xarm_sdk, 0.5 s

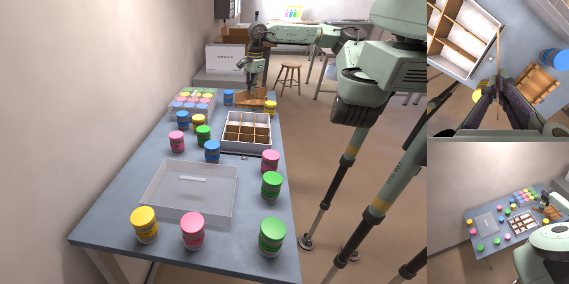R 549 -288 139, 0 0 -100, 60 -80 0, 2. Base. Camera 526 656 506, 18 -80 -58, -98 -21 -1
arm.set_servo_cartesian([548.6, -288.3, 138.9, 179.7, 0.1, 36.9])
arm.set_gripper_position(14)
base.move(0.0, 0.0, 0.0)

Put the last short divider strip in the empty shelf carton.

arm.set_servo_cartesian([549.4, -214.5, 136.3, 180.1, -0.2, 15.2])
arm.set_gripper_position(0)
base.move(0.1, 0.0, 0.0)
